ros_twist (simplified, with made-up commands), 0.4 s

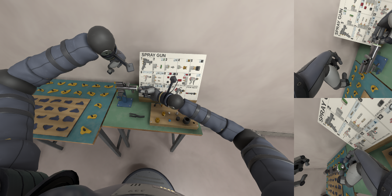R 534 111 1017, -2 100 7, 87 5 -49, 14, tips 17 26 107, 17 67 108, 6 44 74, -10 40 66, -21 39 59. L 548 226 1122, 17 50 -85, -94 33 0, 18, tips 17 -24 106, 17 -70 107, 6 -43 75, -10 -40 66, -22 -39 60. Base. Camera 129 9 1395, 67 8 -74, 12 -99 0

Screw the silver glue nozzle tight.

right_twist: {linear: {x: 0.005, y: 0.000, z: 0.005}, angular: {x: 0.02, y: -2.11, z: -0.15}}
right_gripper: {position: 0.011}
right_thumb: {thumb_x: -0.001, thumb_y: 0.008, thumb_z: -0.001}
right_index: {index_x: 0.000, index_y: -0.006, index_z: 0.000}
right_middle: {middle_x: 0.000, middle_y: 0.000, middle_z: 0.000}
right_ring: {ring_x: 0.000, ring_y: 0.000, ring_z: 0.000}
right_little: {little_x: -0.001, little_y: 0.000, little_z: 0.003}
left_twist: {linear: {x: 0.000, y: 0.000, z: 0.000}, angular: {x: 0.00, y: 0.00, z: 0.00}}
left_gripper: {position: 0.017}
left_thumb: {thumb_x: 0.000, thumb_y: 0.000, thumb_z: 0.000}
left_index: {index_x: 0.000, index_y: 0.000, index_z: 0.000}
left_middle: {middle_x: 0.000, middle_y: 0.000, middle_z: 0.000}
left_ring: {ring_x: 0.000, ring_y: 0.000, ring_z: 0.000}
left_little: {little_x: 0.000, little_y: 0.000, little_z: 0.000}
cmd_vel: {linear: {x: 0.000, y: 0.000}, angular: {z: 0.000}}
